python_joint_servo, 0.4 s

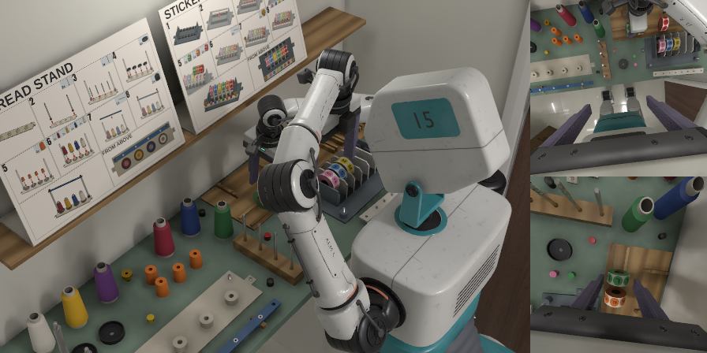R joints 95 22 -86 73 -92 93 -39, 571 -117 79, 10 0 -99, 99 0 10, 68. L joints 152 5 -103 80 -29 98 -109, 304 -25 345, 0 0 -100, 0 -100 0, 128. Torso joints 271. Base. Camera -378 977 1382, 49 -57 -66, -77 -64 -2
right.servo_j([1.652, 0.383, -1.502, 1.278, -1.608, 1.621, -0.673])
right.gripper.move(0.068)
left.servo_j([2.650, 0.096, -1.793, 1.394, -0.504, 1.702, -1.895])
left.gripper.move(0.128)
torso.move(0.271)
base.move(0.000, 0.000, 0.000)

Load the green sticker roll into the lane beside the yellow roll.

right.servo_j([1.585, 0.386, -1.531, 1.278, -1.651, 1.551, -0.679])
